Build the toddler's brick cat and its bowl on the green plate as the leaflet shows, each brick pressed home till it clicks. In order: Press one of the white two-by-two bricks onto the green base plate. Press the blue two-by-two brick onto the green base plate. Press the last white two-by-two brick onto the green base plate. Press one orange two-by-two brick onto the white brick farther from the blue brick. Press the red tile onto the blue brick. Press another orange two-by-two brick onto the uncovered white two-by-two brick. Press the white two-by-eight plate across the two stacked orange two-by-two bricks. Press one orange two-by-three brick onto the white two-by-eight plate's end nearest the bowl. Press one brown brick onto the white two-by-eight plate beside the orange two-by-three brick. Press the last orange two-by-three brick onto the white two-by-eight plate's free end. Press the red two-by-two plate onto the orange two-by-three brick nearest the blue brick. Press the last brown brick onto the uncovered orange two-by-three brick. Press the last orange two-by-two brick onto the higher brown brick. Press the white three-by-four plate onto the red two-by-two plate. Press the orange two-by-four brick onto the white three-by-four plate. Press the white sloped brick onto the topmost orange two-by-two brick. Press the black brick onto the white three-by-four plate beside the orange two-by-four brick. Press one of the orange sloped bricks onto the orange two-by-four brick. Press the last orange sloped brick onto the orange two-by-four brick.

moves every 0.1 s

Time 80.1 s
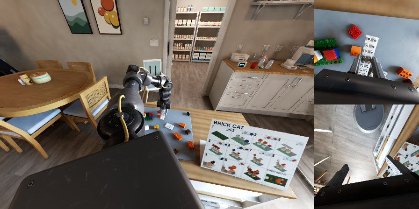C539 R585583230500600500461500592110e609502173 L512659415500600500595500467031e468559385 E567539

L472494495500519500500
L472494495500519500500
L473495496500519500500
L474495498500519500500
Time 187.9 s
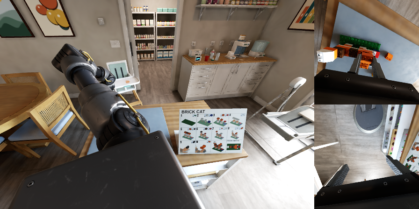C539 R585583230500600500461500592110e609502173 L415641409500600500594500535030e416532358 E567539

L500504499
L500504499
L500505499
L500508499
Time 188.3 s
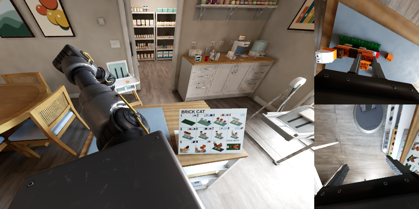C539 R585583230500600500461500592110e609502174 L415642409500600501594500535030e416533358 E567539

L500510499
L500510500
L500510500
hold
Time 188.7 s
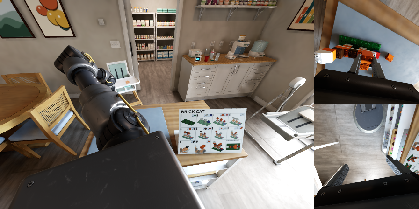C539 R585583230500600500461500592110e609502175 L415643410500600501594500535030e416534360 E567539

hold
L500505500
L500501500499501500513
L500500500
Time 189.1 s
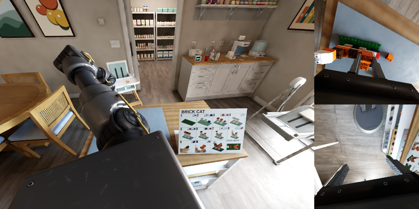C539 R585583230500600500461500592110e609502173 L415642409500600500594500535030e417533358 E567539

hold
hold
hold
hold
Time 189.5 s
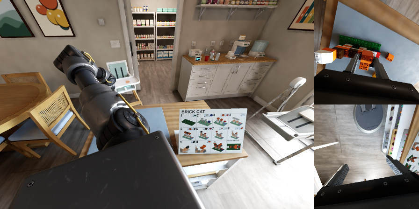C539 R585583230500600500461500592110e609502174 L415642409500600500594500534043e417533359 E567539

hold
L500500500
hold
L500498499
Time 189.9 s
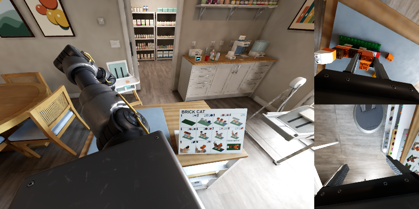C539 R585583230500600500461500592110e609502173 L415642409500600500594500534043e417533358 E567539

L500492499
L502484500
L509477501500502500500
L520476503500505500500
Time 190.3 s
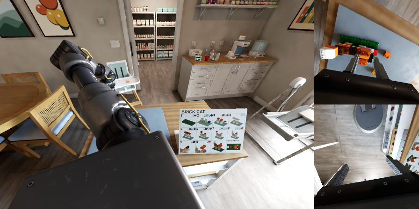C539 R585583230500600500461500592110e609502174 L418635409500600500595500533043e417529357 E567539

L533488504500509500500
L544505506500513500500e512506513
L548520507499515500500
L546528508500515499500
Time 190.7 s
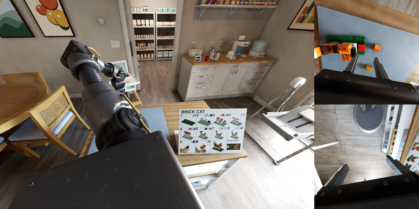C539 R585583230500600500461500592110e609502174 L436638412500600500599500514043e422530362 E567539

L538535507500512499500
L529539504500509500500
L519540502500505500500
L510536501
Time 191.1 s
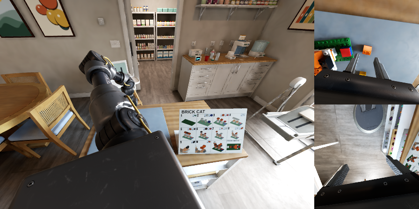C539 R585583230500600500461500592110e609502173 L446654413500600499600500503043e430540370 E567539

L503527500
L501519499
L499509500
hold
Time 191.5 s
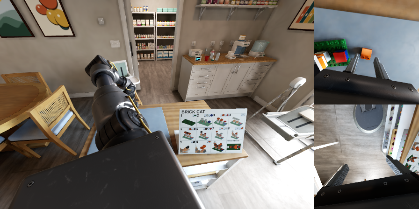C539 R585583230500600500461500592110e609502173 L447661413500600499600500503043e433545373 E567539

hold
hold
L500505500
L499511500
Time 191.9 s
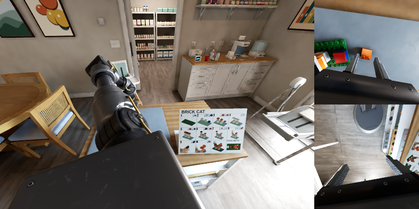C539 R585583230500600500461500592110e609502174 L447663414500600500600500503043e433546373 E567539

L499513500
L499511501
L499509500
L500508500
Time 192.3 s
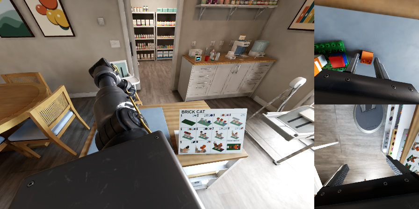C539 R585583230500600500461500592110e609502173 L447667414500600500600500503043e435549374 E567539

hold
L500501500
hold
L500500499501500500460
L500500499500500500460
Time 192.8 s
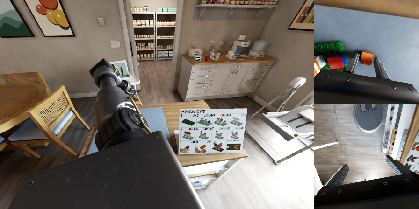C539 R585583230500600500461500592110e609502173 L447668414500600500600500503043e436549375 E567539

L500500500500500500460
L500500501500500500462
L500500500
hold
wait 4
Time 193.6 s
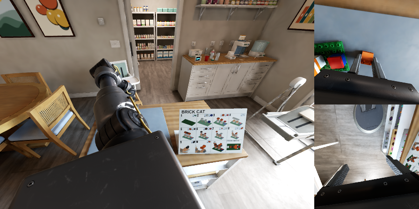C539 R585583230500600500461500592110e609502174 L447668414500600500600500503030e436549375 E567539

L500492500
L500484500
L498473499
L497465497e485480489
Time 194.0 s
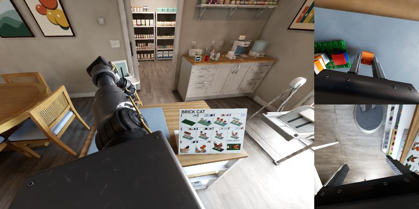C539 R585583230500600500461500592110e609502173 L446662413500600500600500503030e433545373 E567539

L492457496500498500500e480476484
L487455493500496500500
L478456489500493500500
L471461485499490500500
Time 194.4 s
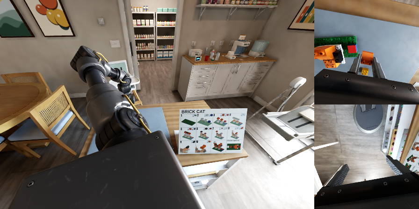C539 R585582230500600500461500592110e609502173 L441644411500600501600500509030e424533365 E567539

L466468483499487500500
L463473482500486500500
L462480481500486500500
L465487483500488500500
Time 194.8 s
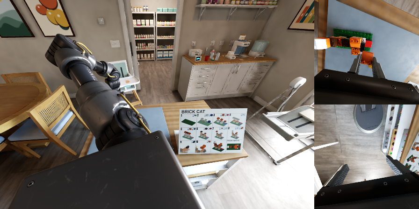C539 R585582230500600500461500592110e609502173 L426632403500600500596500528030e416523354 E567539

L476500488500492500500e487500487
L487510493
L495512498499499500500
L498509500
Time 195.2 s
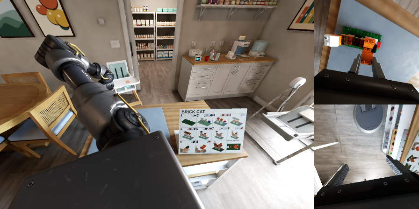C539 R585583230500600500461500592110e609502174 L419634400500600500594500535030e413525351 E567539

L500505500
L500503500
hold
hold
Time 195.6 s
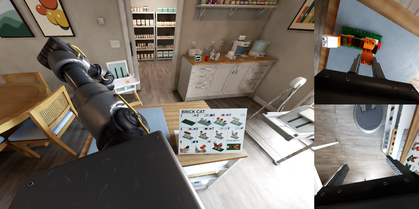C539 R585583230500600500461500592110e609502174 L419636400500600500594500535030e413526352 E567539

hold
L500503500
L500505499500501500500
L500508499
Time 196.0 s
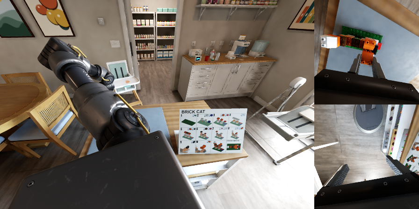C539 R585583230500600500461500592110e609502173 L419637400500600500594500535030e413527352 E567539

L500509500
L500508501
L500506501
L500505501
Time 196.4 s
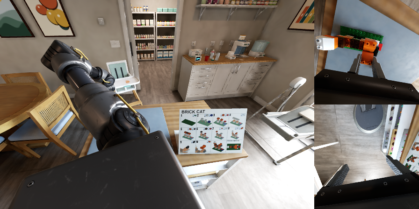C539 R585583230500600500461500592110e609502173 L419640400500600500594500534030e413529353 E567539

L500504500
L500503499
L500503499
L500505500
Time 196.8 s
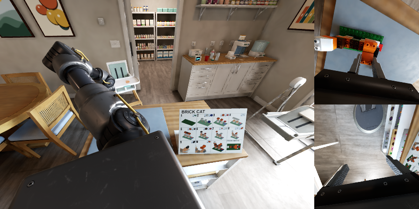C539 R585583230500600500461500592110e609502174 L419642400500600500594500534030e413530354 E567539

L500507500
L500510500500500500500
L500510500
L500509500
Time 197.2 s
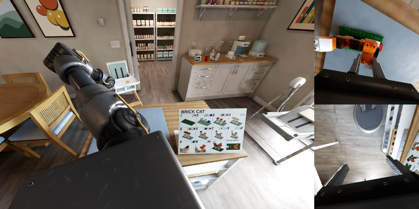C539 R585583230500600500461500592110e609502174 L418643401500600501594500535030e413530355 E567539

hold
hold
L500505501
L500501501499500500513
L500500501
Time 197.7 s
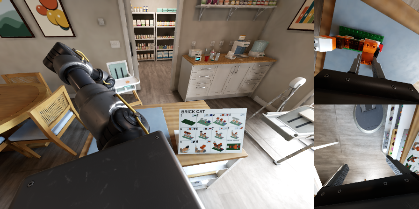C539 R585583230500600500461500592110e609502174 L419643400500600500594500535031e413530354 E567539

hold
L500499499
hold
hold
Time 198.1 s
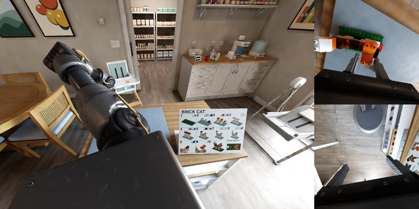C539 R585583230500600500461500592110e609502174 L419643400500600500594500535043e413530354 E567539

hold
hold
L499492503
L499482506500500500536
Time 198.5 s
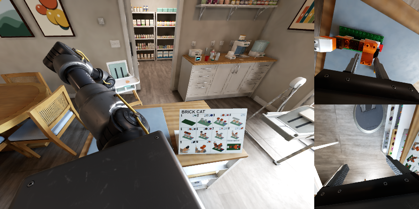C539 R585583230500600500461500592110e609502173 L419642400500600500594500535043e413529353 E567539

L498474516
L497470526
L496468536
L495467542
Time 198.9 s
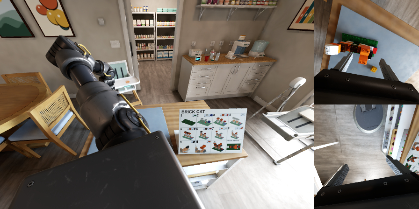C539 R585583230500600500461500592110e609502174 L417629411500600500594500535079e418525357 E567539

L495470540
L496475534
L497482525
L498489517
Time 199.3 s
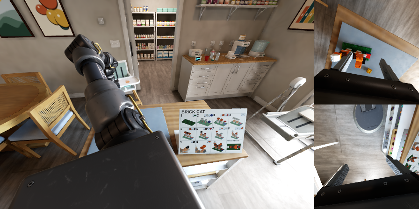C539 R585583230500600500461500592110e609502173 L415619425500600500594500535079e428526365 E567539

L499495509
hold
hold
hold
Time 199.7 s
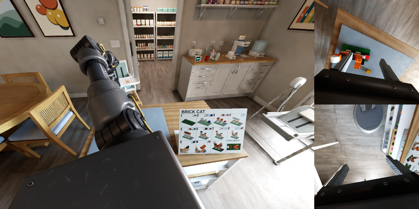C539 R585583230500600500461500592110e609502173 L415618427500600500594500535079e430526367 E567539

hold
hold
hold
hold
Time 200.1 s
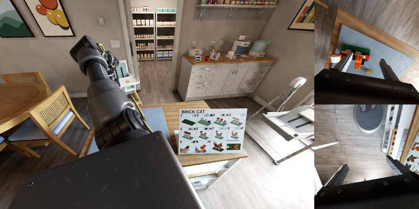C539 R585583230500600500461500592110e609502173 L415617427500600500594500535079e430526367 E567539

hold
hold
hold
hold
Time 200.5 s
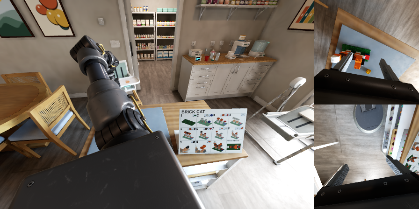C539 R585583230500600500461500592110e609502173 L415618427500600500594500535079e430526367 E567539

done
